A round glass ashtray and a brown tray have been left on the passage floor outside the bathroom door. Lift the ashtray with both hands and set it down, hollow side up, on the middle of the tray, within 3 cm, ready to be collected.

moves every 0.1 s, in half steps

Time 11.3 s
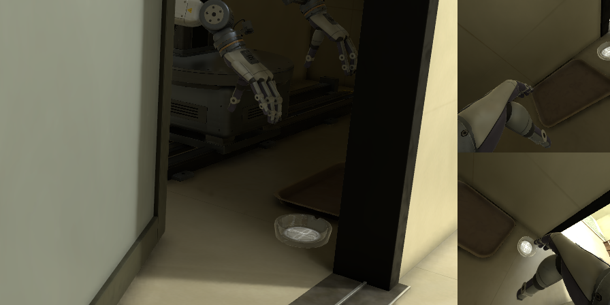C517 R520602662500600500584500446096t515488623i521606624m504606625r487607622l472604602e419543693 L567588738500600500416500555096t515512623i521394624m504394625r487393622l472396602e613522799

hold
B500499495
B500495482
B500490466
B500486451
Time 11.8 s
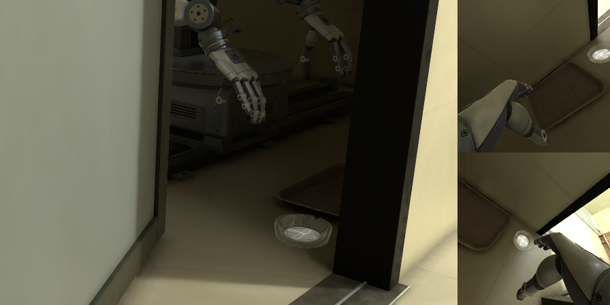C517 R508602658500600500580500440096t515488623i521606624m504606625r487607622l472604602e412543695 L561588731500600500420500560096t515512623i521394624m504394625r487393622l472396602e611522791

B501483440
B502481433
B503481433
B503483438
B503485448
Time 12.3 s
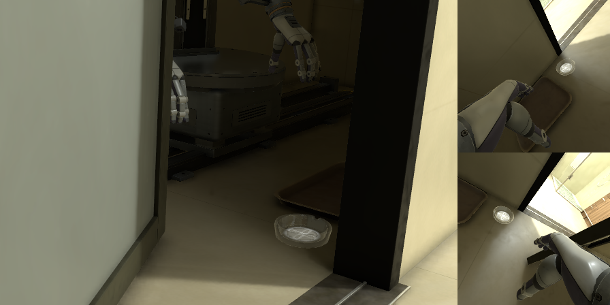C517 R469602650500600500563500422096t515488623i521606624m504606625r487607622l472604602e385543709 L538588708500600500437500578096t515512623i521394624m504394625r487393622l472396602e601522754

B503489460
B502494477
hold
hold
R500500500 B500500500
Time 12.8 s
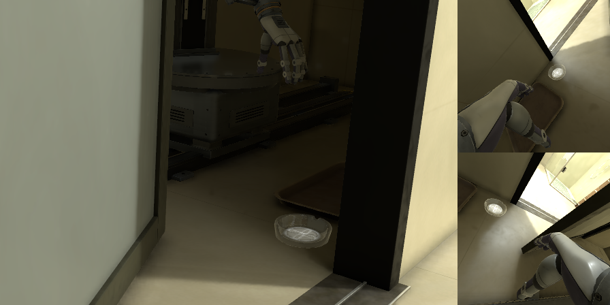C517 R460602649500600500558500419096t515488623i521606624m504606625r487607622l472604602e377543714 L532588703500600500442500581096t515512623i521394624m504394625r487393622l472396602e596522743

R500506500e500506500 L500506500e500506500
R500520500e500520500 L500520500e500520500
R500536500e500536500 L500536500e500536500
R500548500e500546502 L500548500e498546500
R500554500e502548502 L500554500e498550500
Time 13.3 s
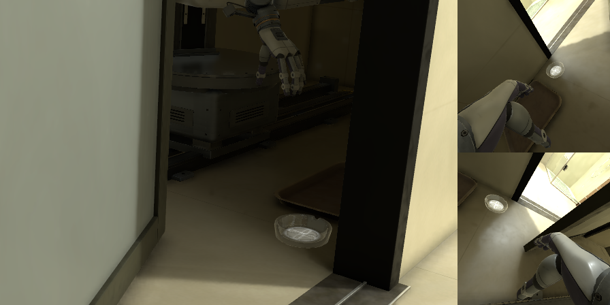C517 R460609649500600500558500419096t515488623i521606624m504606625r487607622l472604602e377550715 L531595703500600500442500581096t515512623i521394624m504394625r487393622l472396602e596529742

R500550500e502544502 L500550500e498546500
R500540500e500538500 L500538500e500538500
R500536500e498538500 L500534500e500538500
R500540500e500542500 L500540500e500542500
R500540500e500540500 L500542500e500542500
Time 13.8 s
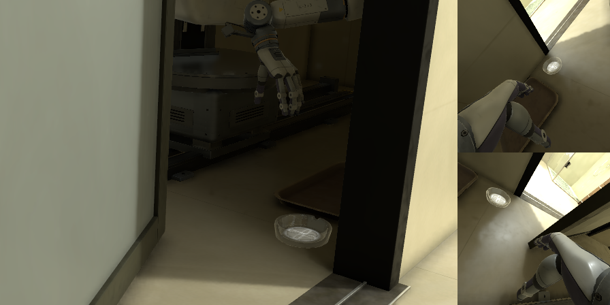C517 R460623649500600500558500419096t515488623i521606624m504606625r487607622l472604602e377562715 L531608703500600500442500581096t515512623i521394624m504394625r487393622l472396602e596541742

R500532500e498536500 L500532500e500534498
R500520500e496526498 L500518500e502524498
hold
hold
R500498500
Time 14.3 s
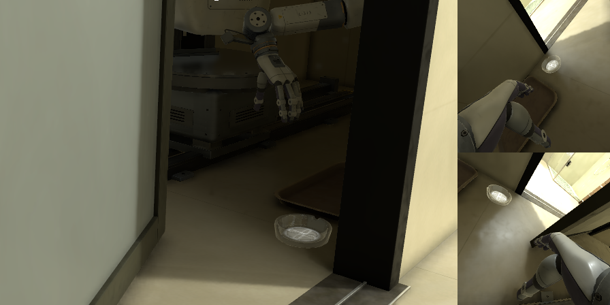C517 R460626649500600500558500419096t515488623i521606624m504606625r487607622l472604602e377567714 L531611703500600500442500581096t515512623i521394624m504394625r487393622l472396602e596546742

hold
hold
R520502492502498498500t500511501i500489501m500488500r500488500l500491504 L510508482t500489501i500511501m500512500r500512500l500509505
R544504481504496496500 L519514464498502504500
R563504470504494496500t500507501i500494500m500490500r500490500l500493503 L529520447496502506500t500493501i500506500m500510500r500510500l500508504
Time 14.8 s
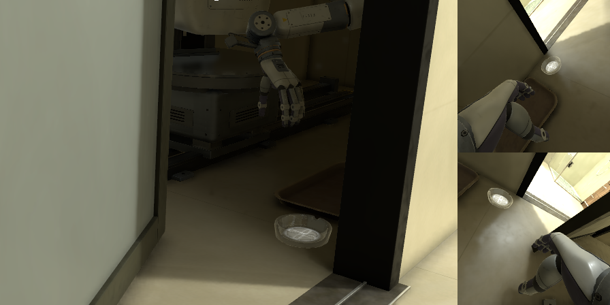C517 R466626647502600502560500420083t515498624i521595625m504596625r488596622l472596606e379568710 L534614698498600499443500582083t515502624i521405625m504404625r488404622l472403606e597546743

R579506466506492494500t500502500i500499500m500500499l500498502 L534524435494504506500t500498500i500501500m500500499e516500516
R589508462506492494500t500507501i500496501m500499500 L538528427494504508500t500493501i500504501m500502500e514498514
R595510458506490492500t500503500i500497500m500498500 L542530421494504510500t500497500i500503500e512504514
R597510458508490492500t500506500i500496500m500496500 L542532421494504510500t500494500i500504500m500504500e506510510
R599510458508490492500t500498499i500502499m500499500 L542532421492504510500t500502499i500498499m500501500e504512508
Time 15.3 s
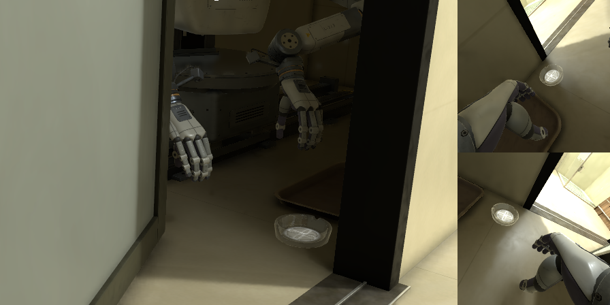C517 R488629637506599508566502425075t515502625i521592626m504593625r488594622l472595607e398580694 L543621680491600496445499584075t515498625i521408626m504407625r488406622l472405607e600547747

R599510458508490490500i500501500 L542532421492504510500i500499500
R597514458508488490500t500497500 L542534421492504510500
R595516458508488490500 L540536421492504512500t500501500
R595518458508488490500 L540538421490506512500e484522492
R595524458510486488500 L540540421490506512500e478522489
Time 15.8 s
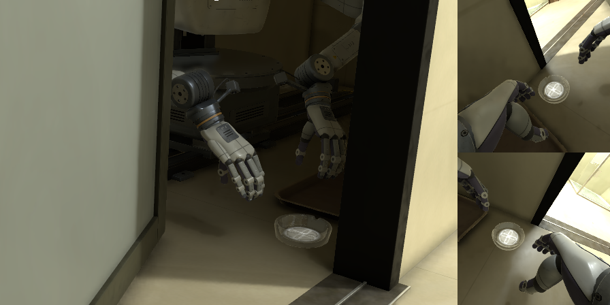C517 R517633625514597519575502434078t515500625i521593626m504593625r488594622l472595607e424589683 L555631656480597490450499587078t515500624i521407626m504407625r488406622l472405607e598553746

R591528458512486488500 L540540425490506514500e474524485
R583530460512486488500 L538540431490506514500
R571530466510486490500 L533538439490506512500
R555526473508488492500 L525532451492504510500
R538522481506492494500 L517522468494502508500
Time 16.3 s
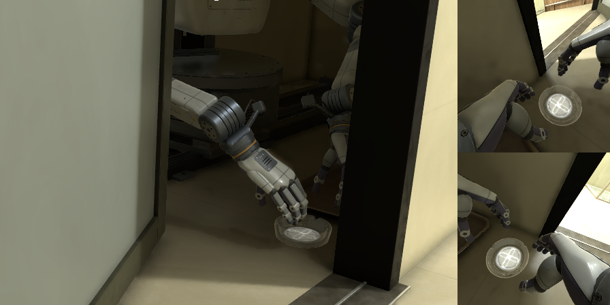C517 R537640617520593531583501445078t515500625i521593626m504593625r488594622l472595607e453586676 L563641640468594485455499589077t515500624i521407626m504407625r488406622l472405607e589559742

R518512490 L508510482
R506506498500500498500 L502504494498500502500
L500500498
hold
hold
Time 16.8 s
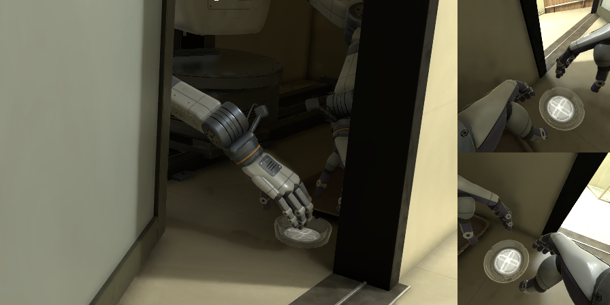C517 R538642616521592532584500445078t515500625i521593626m504593625r488594622l472595607e457585675 L564642639467593483455500589077t515500624i521407626m504407625r488406622l472405607e587561741

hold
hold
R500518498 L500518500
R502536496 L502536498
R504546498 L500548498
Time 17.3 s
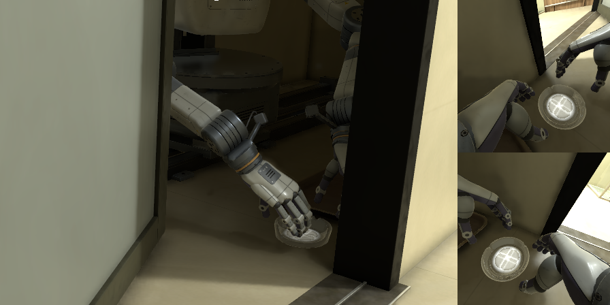C517 R539647616521592532584500445078t515500625i521593626m504593625r488594622l472595607e459585676 L564647638467593484455500589077t515500624i521407626m504407625r488406622l472405607e585563740

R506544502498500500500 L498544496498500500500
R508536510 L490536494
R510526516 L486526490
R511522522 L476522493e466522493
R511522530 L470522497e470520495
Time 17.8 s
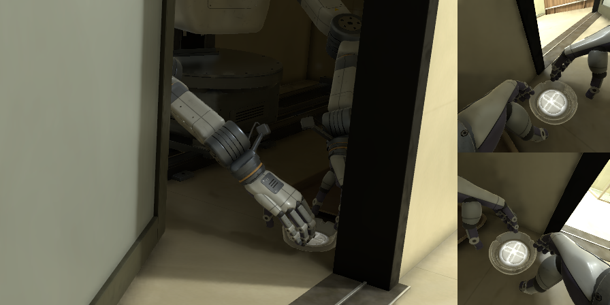C517 R541651617523593529583497444080t515500625i520597625m504593625r488594622l472595607e463586677 L562651635468593480454503589080t515500624i521403625m503408625r488406622l472405607e577569739

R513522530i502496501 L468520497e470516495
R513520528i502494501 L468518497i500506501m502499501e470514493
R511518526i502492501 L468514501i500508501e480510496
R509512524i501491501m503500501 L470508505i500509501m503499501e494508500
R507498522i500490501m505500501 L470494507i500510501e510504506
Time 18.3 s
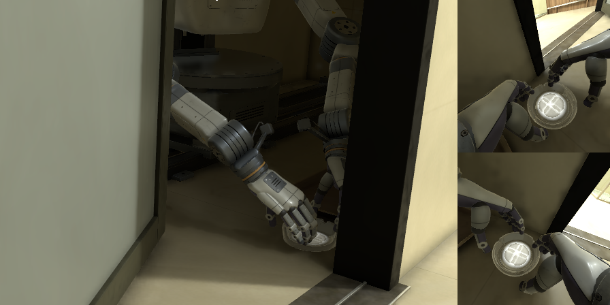C517 R542651619523593528582497443079t515500625i522593625m500595624r487594622l472595607e461588679 L561651633469593480452503588080t515500624i521402624m500407625r487406622l472405607e574571738

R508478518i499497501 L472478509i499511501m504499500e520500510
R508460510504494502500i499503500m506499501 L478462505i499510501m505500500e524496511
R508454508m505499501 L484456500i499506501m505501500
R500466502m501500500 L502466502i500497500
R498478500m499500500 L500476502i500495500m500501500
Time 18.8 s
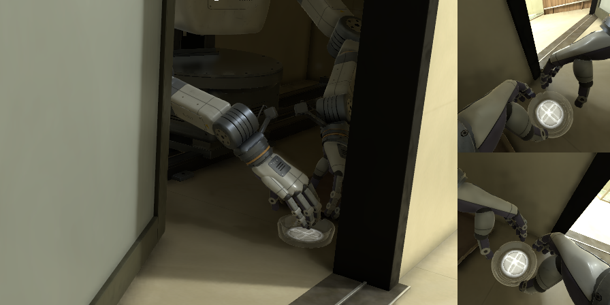C517 R543643621520593531584500445077t515500625i521592626m506593626r487594622l472595607e458588678 L558643634467593482455501589075t515500624i521412626m505407625r487406622l472405607e579570740

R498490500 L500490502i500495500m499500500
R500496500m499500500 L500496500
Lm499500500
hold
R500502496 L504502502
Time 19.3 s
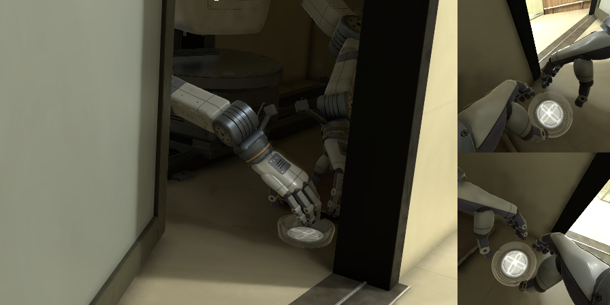C517 R543642621520593531584500445077t515500625i521593626m505593626r487594622l472595607e457587677 L558642634467593483455500589078t515500624i521407626m504407625r487406622l472405607e580569741

R494506480 L528506513
R487512466 L551512525
R487520472 L545520521
R492528486 L518528510
R498538498 L502538502
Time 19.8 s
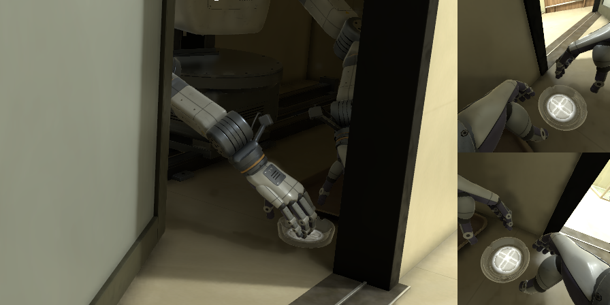C517 R541647616520593532584500445077t515500625i521593626m504593626r487594622l472595607e462585676 L566647638466593483455500589078t515500624i521407626m504407625r487406622l472405607e584571744

R502542504 L496544498
R506536510 L490536494
R510524514 L484526492
R512512518 L482512490
R512506520 L478504489
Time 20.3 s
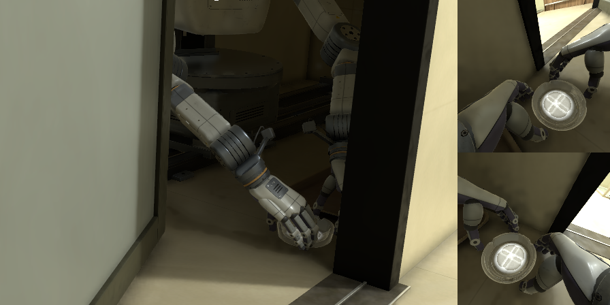C517 R543654619520593531584500445078t515500625i520593625m504593626r487594622l472595607e466586678 L562654636467593483455500589078t515500624i520407626m504407625r487406622l472405607e576574741

R514502520 L476500487
R514500518 L482500486i501500500
R512498514i501499500 L486498490
Rt505505501r500495500l501495502 L490498494t504496501i502501500
R508500506t506510502i502495501m500498500 Lt506495501i502502500
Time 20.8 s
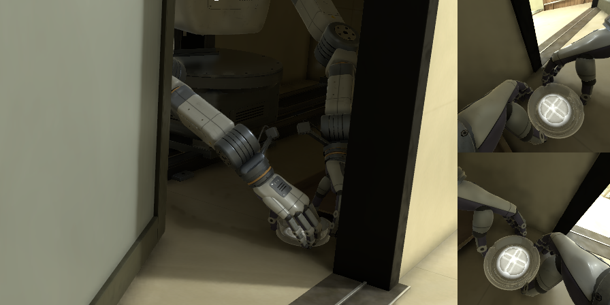C517 R545654621520593531584500445081t510498624i519595625m504593626r487593622l472594607e465588679 L560654635467593483455500589082t511503623i520406625m504407625r487406622l472405607e572574739

Rt507513502i502494501 Lt507494502
Rr500498500 Lt507493502
Lt508492502i502503500
R506496506t507511501i501493501 L490494494t506494501r500504500l500503501
R506490508 L490488494t504492501i501505501m500502500r500506500l500505502
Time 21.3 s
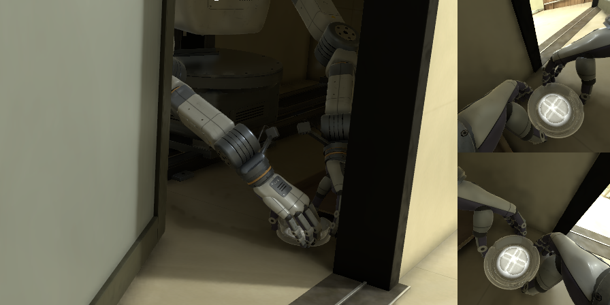C517 R545654621520593531584500445078t511500624i519595625m505591626r488588622l473590609e465587679 L560654635467593484455500589083t511504624i520406625m504407625r488408622l472407608e572574739

R508478508 L490476494t504488502i501507501m500503500
R508466506t508509502i501494501 L492464494t505487502e524480499
R508458504 L492454494t506488502i501506501
R506458506t508508501 L490452494t507490502i501505501
R506464506t508511501i502493501 L492462496t507491502
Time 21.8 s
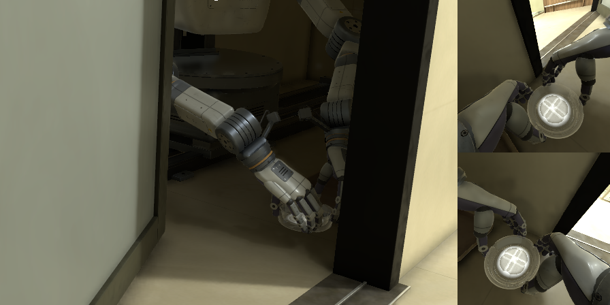C517 R545645621520593531584500445079t511499624i519595625m505591626r488588622l473590609e460588678 L560645635467593483455500589080t509503624i520406625m504410625r488412622l472410609e579570740

R506476506t508515501i502491501m500498500 L492472496m500499500
R508488506 L492484496t508489502i501506501m499500500
Rt507512501i501492501m500499500 Lt508487502i501507501m500501500
Rt507510501i501493501m500501500 Lt508486502i501508501
Rt507508501i501494501 Lt508485502i501509501
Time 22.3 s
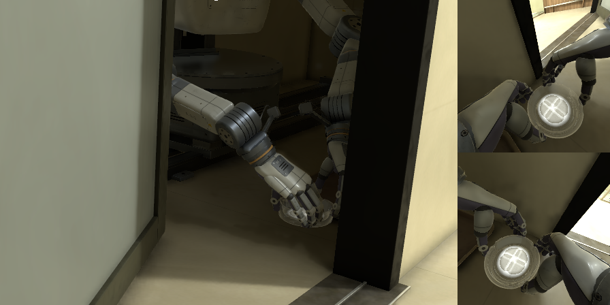C517 R545643621520593531584500445078t511500624i519595625m505590626r488588622l473590609e459587678 L560643635467593483455500589079t509502624i519406625m504410625r488412622l472410609e581569741

R508496508t507506501i501495501m499502500 L492494498
R517494524t507505501 L500492514t508486502
R527492543t507506501 L511488534
R540490565t508509501 L523486553
R546488583t508511501i502494500m500499499 L532486569t508487502e576494562
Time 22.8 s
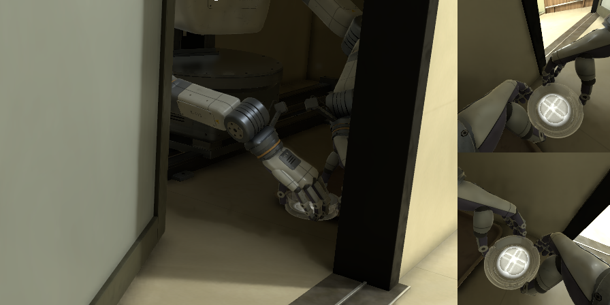C517 R550642631520593531584500445079t511499624i518595625m504592626r488588622l473590609e458590680 L565642644467593483455500589079t509502624i519405625m504410625r488412622l472410609e590570748

R550488593 L536486581500500502500
R554488597 L538484587
R557490601t508507501i501495501m500501500 L540488589
R555492601t507505501i501496501 L540490589
R553494601t506504501i501497501 L538492587e550486583
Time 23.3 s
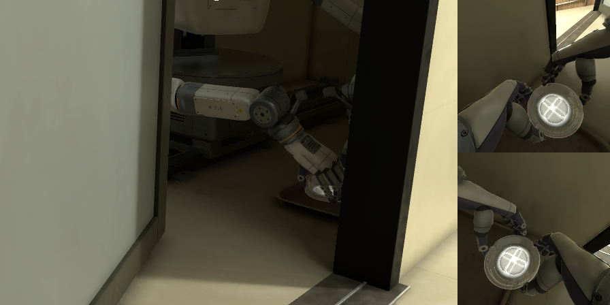C517 R562640655520593531584500445080t511498624i519595625m504591625r488588622l473590609e458597689 L577640668467593483454500589079t509502624i519406625m504410625r488412622l472410609e608568770

R555496601t506504501m500501500 L540494589
R554500599t505503501i502498500 L540498589t509486502
R554504599t506504501e529518537 L540504589
R552512599t507506501i502497500 L538510585
R550518597i502497501 L538518585
